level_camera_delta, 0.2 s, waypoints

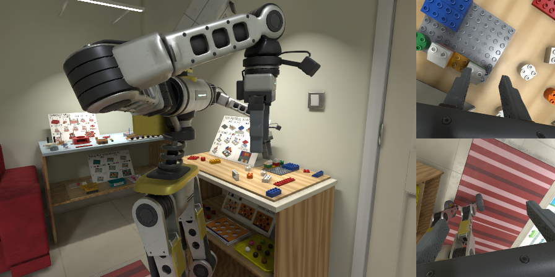R 100 91 472, 0 100 0, -31 0 -95, 110. L 323 336 1311, 20 97 -15, -60 0 -80, 40. Base. Camera 442, 0 18 98, 100 2 0

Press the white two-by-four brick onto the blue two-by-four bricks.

R500500500 L493494471502464505506 B500500500
